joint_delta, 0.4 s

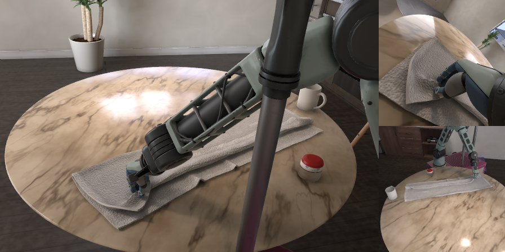R joints -105 22 -5 117 -63 18 87, 193 542 768, 0 0 -100, 33 94 0, 12, tips 13 27 105, 17 52 105, 3 52 105, -10 52 102, -23 55 92. Camera -310 122 1337, 75 43 -50, 52 -85 5

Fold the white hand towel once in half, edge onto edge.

R536474471544468449487501t500500500i500500500m500500500
